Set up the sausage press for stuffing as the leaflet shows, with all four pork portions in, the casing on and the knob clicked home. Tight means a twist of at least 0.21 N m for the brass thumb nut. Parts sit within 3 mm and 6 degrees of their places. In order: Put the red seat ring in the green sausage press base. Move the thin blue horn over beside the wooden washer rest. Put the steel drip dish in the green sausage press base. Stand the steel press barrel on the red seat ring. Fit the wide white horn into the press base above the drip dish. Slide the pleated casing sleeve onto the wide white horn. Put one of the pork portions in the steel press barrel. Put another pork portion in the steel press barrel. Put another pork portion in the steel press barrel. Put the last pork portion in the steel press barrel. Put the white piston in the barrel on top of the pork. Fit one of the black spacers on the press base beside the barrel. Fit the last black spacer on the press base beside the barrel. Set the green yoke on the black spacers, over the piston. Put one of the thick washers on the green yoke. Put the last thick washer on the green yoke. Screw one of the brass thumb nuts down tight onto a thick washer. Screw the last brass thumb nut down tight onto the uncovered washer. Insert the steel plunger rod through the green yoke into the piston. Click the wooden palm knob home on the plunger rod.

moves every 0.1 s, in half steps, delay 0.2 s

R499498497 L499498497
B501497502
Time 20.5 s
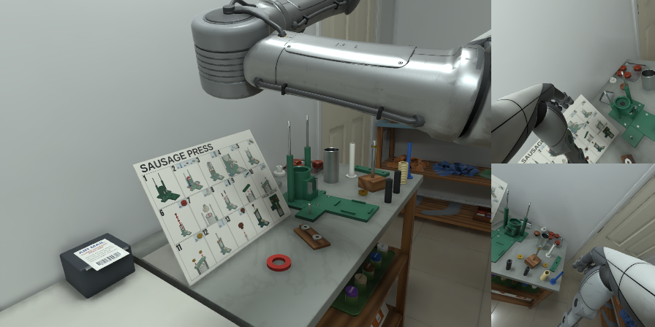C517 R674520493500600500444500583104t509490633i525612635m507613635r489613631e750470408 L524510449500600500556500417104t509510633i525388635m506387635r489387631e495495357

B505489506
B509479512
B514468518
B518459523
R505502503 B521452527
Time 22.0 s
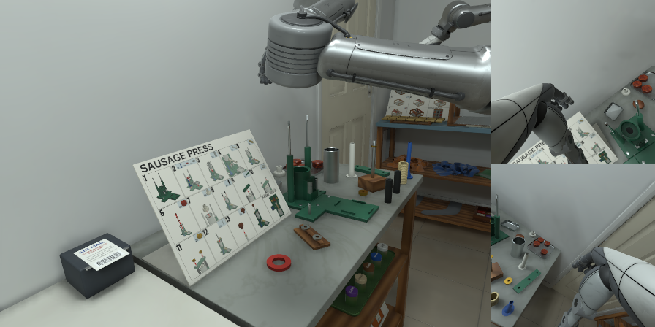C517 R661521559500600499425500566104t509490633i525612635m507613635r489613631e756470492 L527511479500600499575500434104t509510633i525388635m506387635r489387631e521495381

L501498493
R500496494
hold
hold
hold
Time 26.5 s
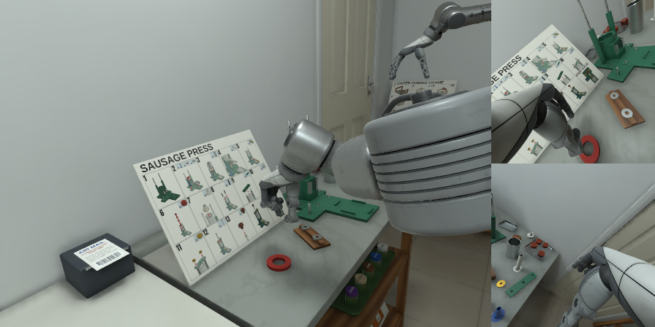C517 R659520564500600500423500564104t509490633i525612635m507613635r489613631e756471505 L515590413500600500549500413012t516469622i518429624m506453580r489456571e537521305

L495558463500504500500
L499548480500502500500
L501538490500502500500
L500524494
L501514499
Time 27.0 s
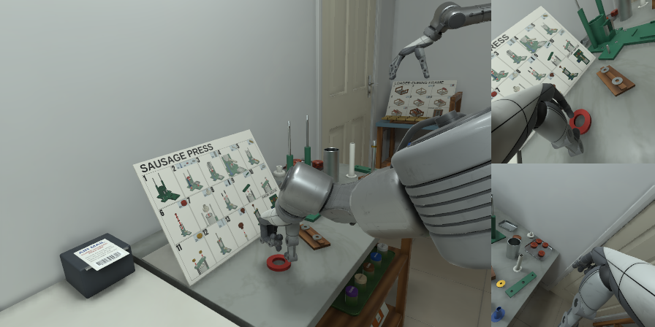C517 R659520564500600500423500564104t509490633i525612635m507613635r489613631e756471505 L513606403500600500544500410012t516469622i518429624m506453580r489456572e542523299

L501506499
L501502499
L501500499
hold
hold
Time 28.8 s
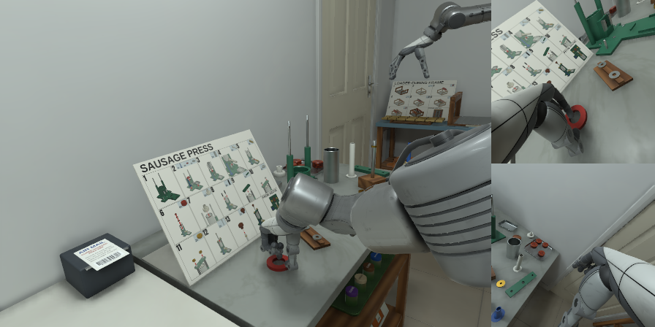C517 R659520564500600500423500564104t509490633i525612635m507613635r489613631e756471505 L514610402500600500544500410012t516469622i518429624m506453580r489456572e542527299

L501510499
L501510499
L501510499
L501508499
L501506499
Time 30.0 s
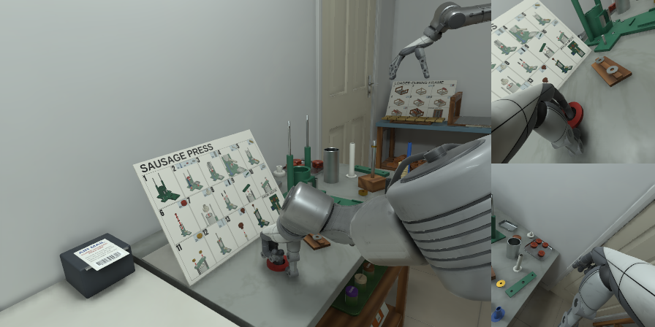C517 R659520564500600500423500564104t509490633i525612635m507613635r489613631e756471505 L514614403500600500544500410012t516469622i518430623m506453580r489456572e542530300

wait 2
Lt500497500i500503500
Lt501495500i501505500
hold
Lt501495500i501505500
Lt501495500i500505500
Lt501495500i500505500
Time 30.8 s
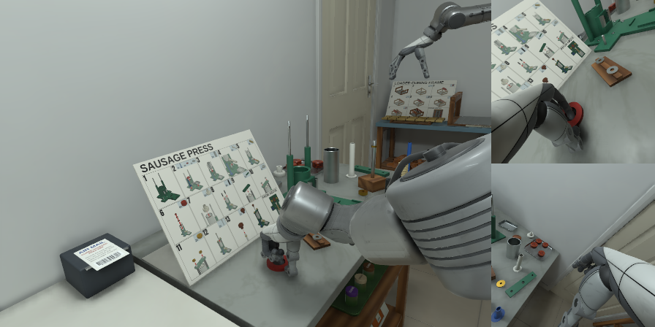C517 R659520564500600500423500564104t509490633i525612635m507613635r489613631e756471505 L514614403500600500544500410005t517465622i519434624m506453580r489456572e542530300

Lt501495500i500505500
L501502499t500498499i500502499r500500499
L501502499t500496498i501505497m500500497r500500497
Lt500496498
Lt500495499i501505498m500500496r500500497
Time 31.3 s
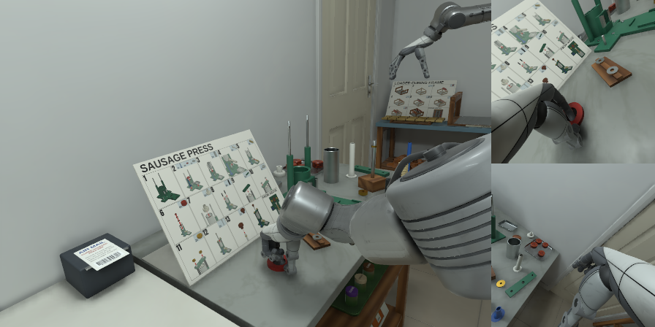C517 R659520564500600500423500564104t509490633i525612635m507613635r489613631e756471505 L514614403500600500544500410000t518461622i519436624m506453580r489456571e542530300

Lt500495499m500500497r500500497
Lt500495499m500500497r500500497
Lt500495498m500500497r500500497
hold
L501492499t500495498m500500497r500499497
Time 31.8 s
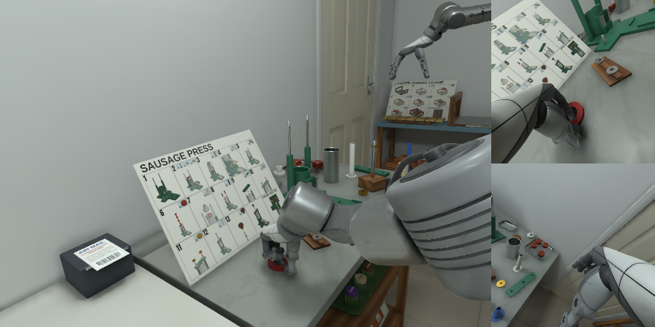C517 R659520564500600500423500564104t509490633i525612635m507613635r489613631e756471505 L514614403500600500544500410000t518460622i519437623m507453574r489456566e542530300

L503478500
L506462505500498500500
L512452513500496500500t500496498m500499498r500499498
L520448529500490500500
L534452549500480500500
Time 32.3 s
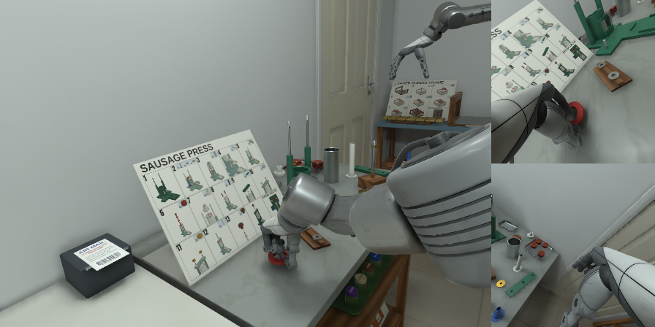C517 R659520564500600500423500564104t509490633i525612635m507613635r489613631e756471505 L515609403500600500545500411000t518460622i519437623m507453571r489455563e542527300

L548458567500474500500
L554458578500472500500
L557458580500470500500
L559460582500468500500e458568604
L559460582500470500500
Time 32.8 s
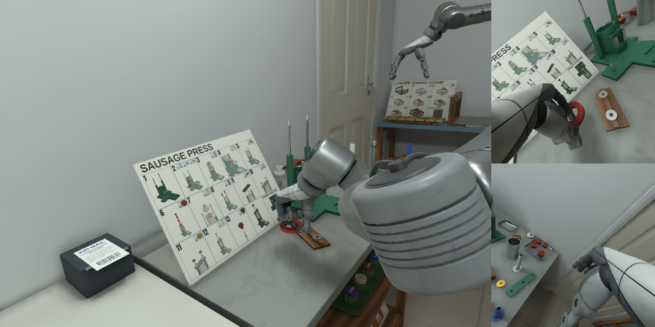C517 R659520564500600500423500564104t509490633i525612635m507613635r489613631e756471505 L525597419500600500563500422000t518461622i519437623m507452569r489454561e537536308

L559458582499470501500
L559460582497470500500
L559460582499470499500
L559460582500470500500e488510664
L559458582499468501500e485466664
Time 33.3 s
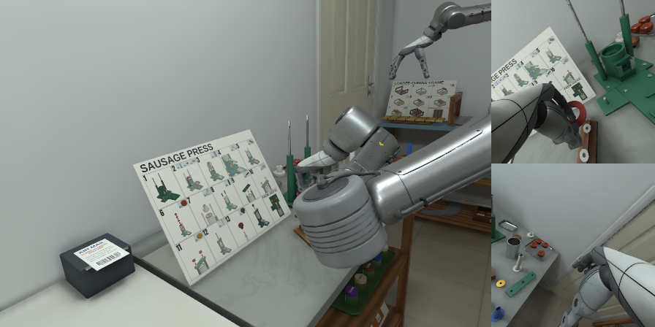C517 R659520565500600500423500564104t509490633i525612635m507613635r489613631e756471505 L541586441501600500582500443000t518460621i519438623m507452569r489454561e528552342

L559458582497468500500e488430661
L559458582499470499500e492392648
L558458579500470500500e504370640
L557458577500470500500e522374632
L547464577500472500500e535396614
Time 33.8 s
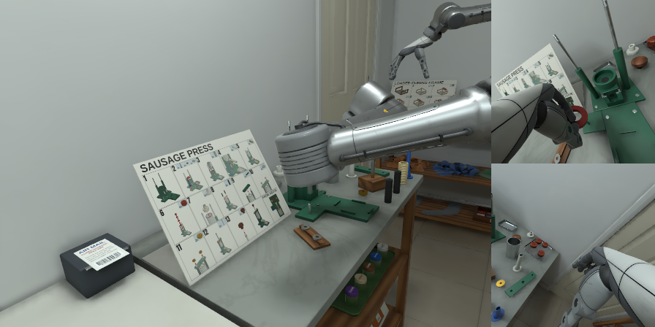C517 R659520565500600500423500564104t509490633i525612635m507613635r489613631e756470504 L556576464500600500595500470000t518460621i519438623m507452569r489454561e525541384

L529476576501476499500e540416594
L503494572501482499500e535430566
L477514559501490499500e523442537
L456528549501496499500e515452519
Re498504506 L449534543e511470512
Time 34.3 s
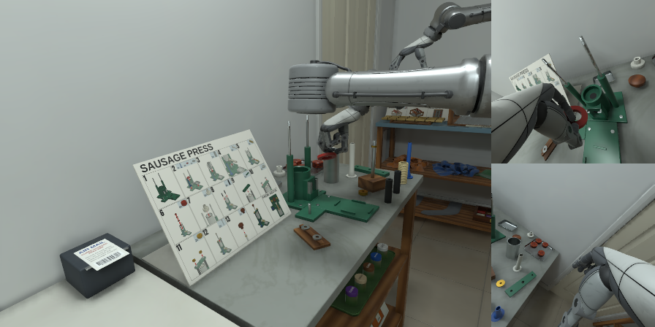C517 R659520565500600500423500564104t509490633i525612635m507613635r489613631e756470504 L564571485500600499600500492000t518460621i519438623m507452569r489454561e533514412

L447532541e508492512
L448534537e505514510
L455532532
L465524525
L475516516
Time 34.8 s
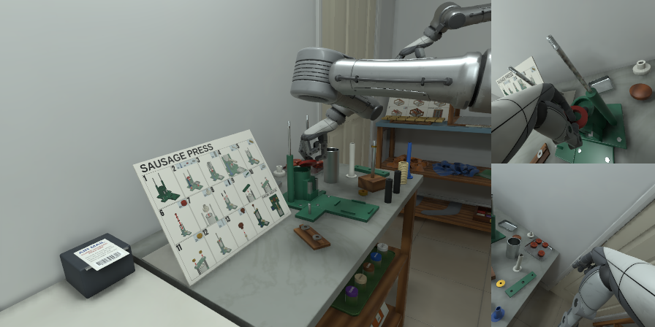C517 R659520565500600500423500564104t509490633i525612635m507613635r489613631e756470504 L550580497501600499600499494000t518460621i519438623m507452569r489454561e537507417

L486510506
L492506503
L494502500
L497500500
hold
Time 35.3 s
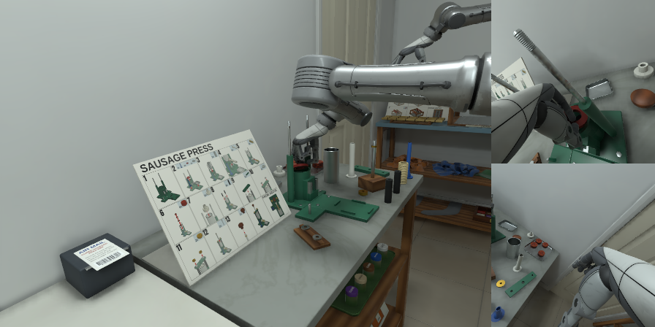C517 R659520565500600500423500564104t509490633i525612635m507613635r489613631e756470504 L545584501500600500600499493000t518460621i519438623m507452569r489454561e538511419

hold
hold
Lt500496499
hold
L500498494
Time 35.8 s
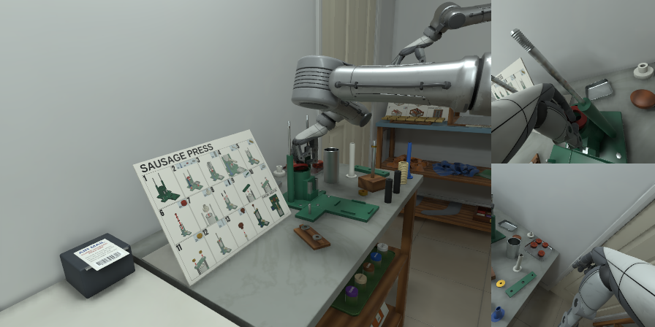C517 R659520565500600500423500564104t509490633i525612635m507613635r489613631e756470504 L545584501500600500600500493000t518460621i519438623m507452569r489454561e538511419

hold
L498498496
hold
hold
hold
L501500496
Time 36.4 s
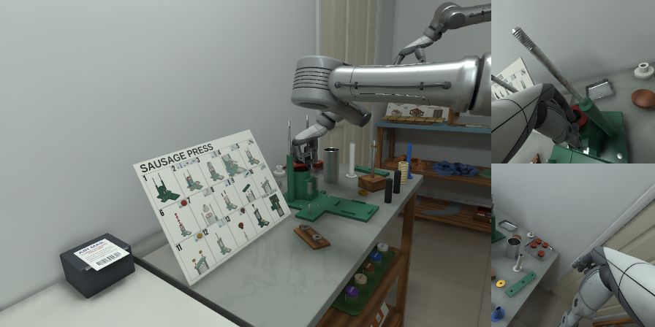C517 R659520565500600500423500564104t509490633i525612635m507613635r489613631e756470504 L545584501500600500600500493000t518460621i519438623m507452569r489454561e537511418

L501500493501500501500
L501502493t499497499i500504498
L500506494
L500508497
L500508497
L500508497
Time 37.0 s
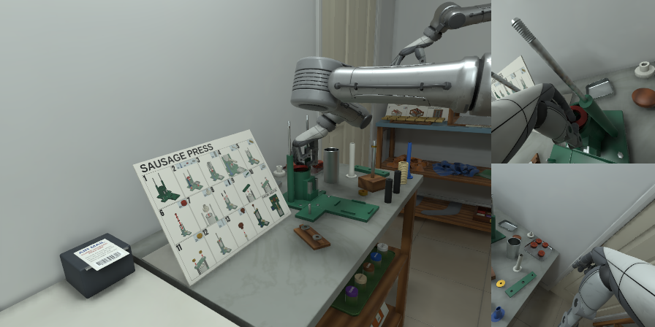C517 R659520565500600500423500564104t509490633i525612635m507613635r489613631e756470504 L545585500500600500600500493000t518460622i519438623m507452569r489454561e537512418

L500508497
hold
Lt500496499
L501500499
Lt500496499i501504498
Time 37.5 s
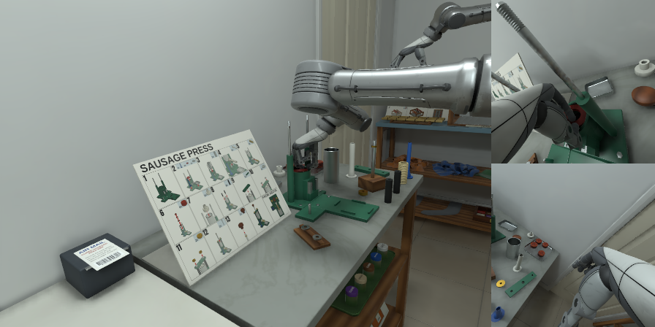C517 R659520565500600500423500564104t509490633i525612635m507613635r489613631e756470504 L545587500500600500600500493000t518460622i519438623m507452569r489454561e537514418

Lt500496499
Rr500499500 Lt499497499
Rr499481501 Lt499497499
Rr499449488 Lt499497499
Ri501500500r500434456 Lt499497499
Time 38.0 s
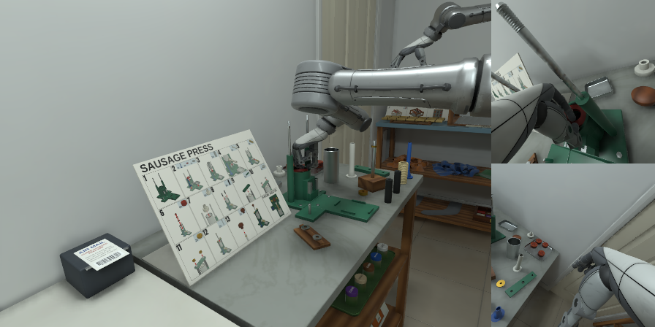C517 R659520565500600500423500564104t509490633i525612635m507613635r489612631e756470504 L545587500500600500600500493000t518460622i519438623m507452569r489454561e537514418

Rr501452446 Lt499497499
Rr502481457 Lt499497499
Lt499497499
Rr501499493 Lt499497499
Rt500503501i500498501m500499500r500501495 Lt499497500
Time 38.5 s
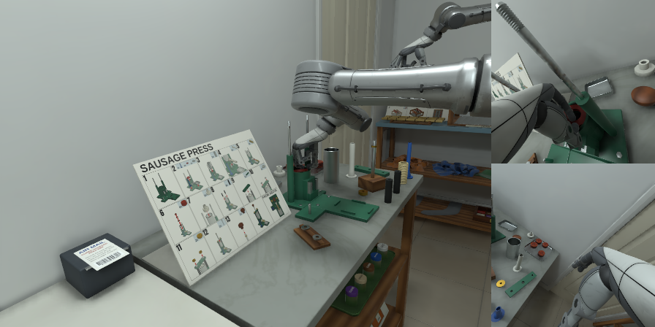C517 R659520565500600500423500564104t509490633i526612635m507613635r489543577e756470504 L545587500500600500600500493000t518460622i519438623m507452569r489454561e537514418

R500502494500496500500t501507501i500495501m500495500 L500498497t500499500i500501500
R498508490500488500500t502510501i500491501m500492500 L500496497t500501500i500499500
R496516486500482500500t502511500i500491500m500490500 L500494497
R496522480500476500500t502509499i500497498m500489500 L500490497t500502500i500499500
R496526478500470500500t501509500m500489500 L500480497t499504500i499496500m500501504r500501503
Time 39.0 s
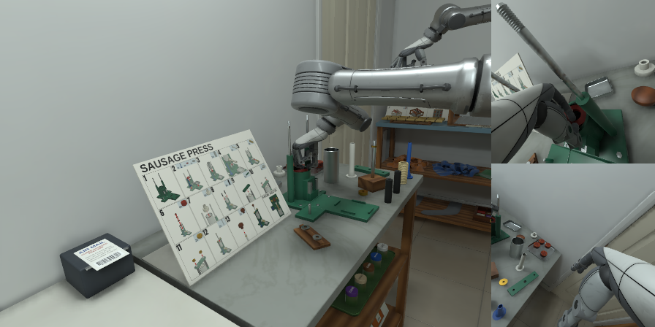C517 R659522564500600500420500560089t510499634i525602638m506607635r489544571e756471504 L545587500500600500600500493000t518460622i519438623m507452569r489454561e537514418

R494532476501464501500t501509500i500498498m500489500 L501468496t499507500i499493500m500500506r500501506
R494532476501464501500t502510500i500494500m500489500 L503454497m500500507r500502507e500470497
R496534475500464500500t502510500i500490500m500489500 L503446497500502500500t499505500m500500506r500501506e501466499
R496534475499464499500t502510500i500489500m500489500 L508442491500506500500m500501504r500501504e500462494
R493534475500462500500t502509500i500489500m500489500 L515442484500510500500m500500502
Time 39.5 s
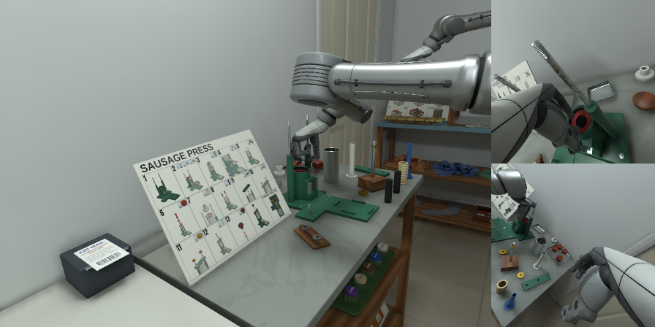C517 R657530558500600500406500533063t512513634i525596635m506589635r489544571e757473505 L545579500500600501600500493009t517467622i518431623m507453576r489456568e537509417

R493532475500462500500t501509500i500489500m500495500 L528436474500520500500m500500502
R494532473500464500500t500502500i500489500m500495500 L540434464499528499500r500500501
R494534473499464499500t500502500i500495500m500497500 L544434456499532499500
R494532473500464500500t500502500i500495500 L541436451499536499500
R493534475500464500500t500507499m500497499 L527444446499536499500
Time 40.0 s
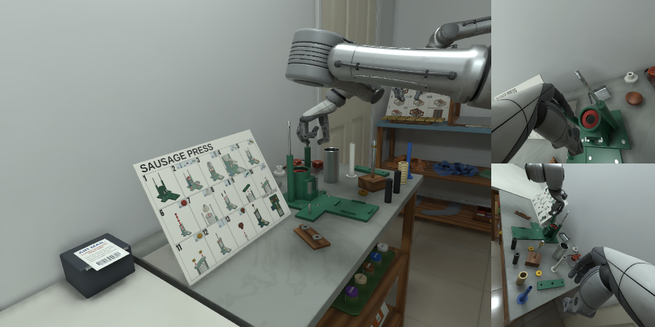C517 R655540552500600501400500498038t514524634i525578635m506577635r489544571e755477510 L552563494500600501597500475011t517469622i518430623m507453580r489457571e534499411

R494534476500464500500t500499500i500499500m500499500 L511454443499536499500e476470431
R494534476499462499500t500499500i500499500 L491466438500536500500e472478414
R494532476499462499500t500509498i499494499m500495499r500500498 L472476435500536500500e468488397
R493534475500464500500t500500501i500499500m501500500r500499500 L453488429499536499500
R493534475500464500500t500499500m500501500r500500501 L440494426499536499500
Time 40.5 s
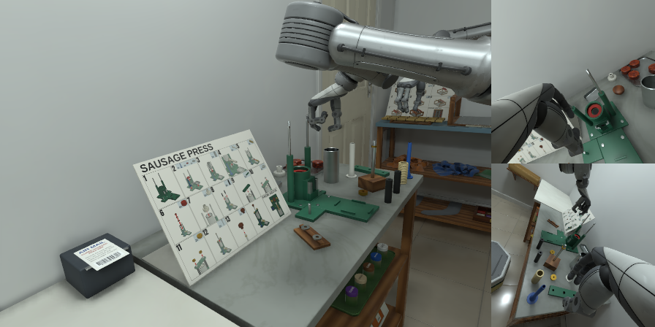C517 R654550546500600500407500464033t514526634i525576635m506575635r489544571e752482517 L555551479499600501583501445011t517469622i518430623m507453580r489457571e528490393

R494534473500464500500t499495501 L435500423499536499500
R496534475500464500500 L435498423499536499500
R494534476500464500500 L436498424501536499500e507504372
R493532478500466500500 L438498426501536499500
R495534479501470499500 L436500424500536500500
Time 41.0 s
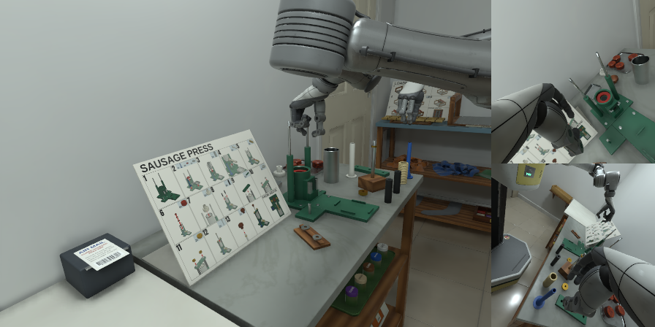C517 R652560540499600500425499434032t515526634i525575635m506575635r489544572e747487524 L539549460500600500560500420011t517469622i518430623m507453580r489457571e522492359

R496538483501474499500 L433500425500536500500
R499538489499482499500 L435498426500534500500
R500534494499490499500 L439498430500532500500
R500524497500494500500 L445498438499530499500
R501514499 L454498446499526499500
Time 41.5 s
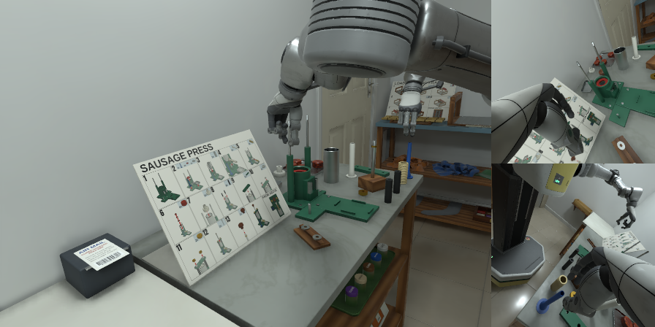C517 R651570536500600499442499419032t515526634i525575635m506575635r489544572e741494530 L522550440499600500530500405011t517469622i518430623m507453580r489457571e529491329

R501508499 L466498459500520500500
L476498470500514500500e508492488
R501500499500498500500 L485498481499508501500
R501500499 L491498486499506501500
L497500492
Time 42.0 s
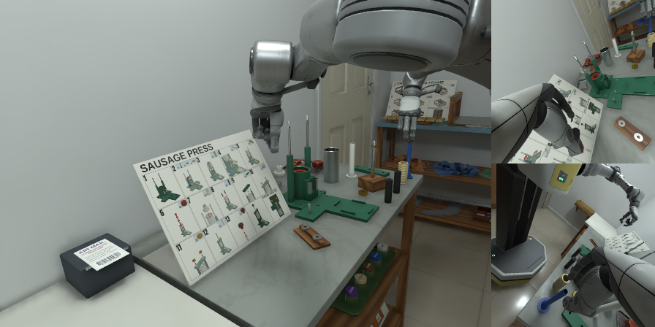C517 R650573536500600500444500417032t515526634i525575635m506575635r489544572e740496532 L511550429500600501511501401011t517469622i518430623m507453580r489457571e534489319

L497498495
hold
hold
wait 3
R503496497
L503500500
